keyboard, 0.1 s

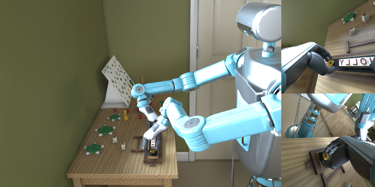R 21 678 1109, 1 100 0, 51 0 -86, 30, tips 15 24 124, 24 69 126, 6 69 125. L 9 678 949, 0 100 1, 87 0 50, 28, tips 15 -25 124, 24 -68 125, 6 -68 125. Base. Camera 729, -3 38 92, 100 7 0

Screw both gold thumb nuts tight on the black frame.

R> x2 thumb 0 1 0 index 0 -4 -1 middle 0 -1 0 L> x2 index 0 1 0 middle 0 2 0
